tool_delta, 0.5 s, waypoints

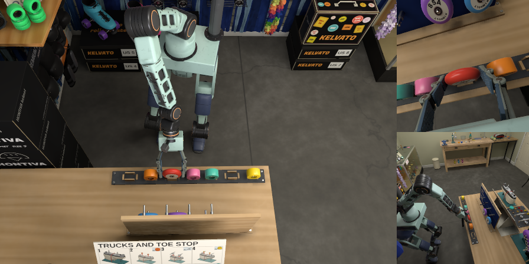R -55 1348 504, 2 83 -56, -100 0 -4, 78. Base. Camera 1400, 4 89 46, 100 -4 0

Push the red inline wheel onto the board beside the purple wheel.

R508499490500500500488 B500500500
